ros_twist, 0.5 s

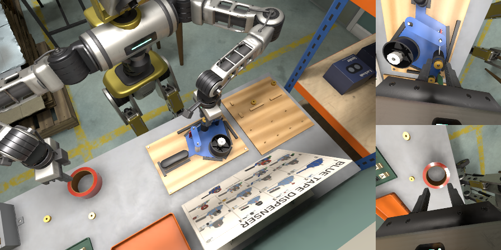R 264 -405 1005, 0 0 -100, -96 29 0, 44. L 365 65 940, -1 -1 -100, -98 18 1, 33. Base. Camera 653 -209 1659, -38 26 -89, 61 79 -3

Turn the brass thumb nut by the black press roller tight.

right_twist: {linear: {x: 0.000, y: 0.000, z: 0.000}, angular: {x: 0.00, y: 0.00, z: 0.00}}
right_gripper: {position: 0.044}
left_twist: {linear: {x: 0.001, y: 0.000, z: 0.000}, angular: {x: -0.02, y: -0.02, z: -1.96}}
left_gripper: {position: 0.016}
cmd_vel: {linear: {x: 0.000, y: 0.000}, angular: {z: 0.000}}
